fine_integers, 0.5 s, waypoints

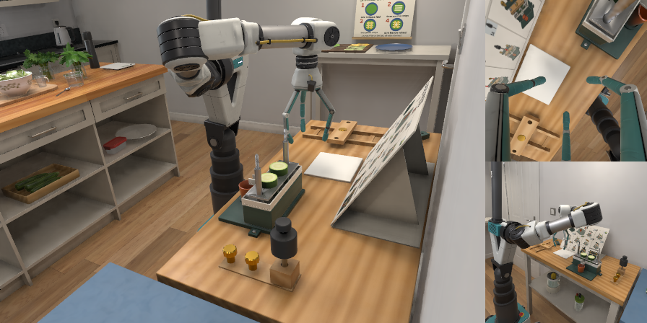R 427 -181 111, 0 -1 -100, -100 0 0, 97, tips 0 -55 199, 47 28 199, -47 28 200. Base. Camera 786 -1133 539, -47 76 -44, 87 49 -8
42664,-18055,11093,22168,-22128,126,9690,0,-5494,19929,4743,2753,19933,-4725,2768,19951,0,0,0

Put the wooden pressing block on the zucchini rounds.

44304,3063,8047,22232,-22186,28,9744,0,-5516,19929,4850,2786,19929,-4751,2790,19951,5,-11,1
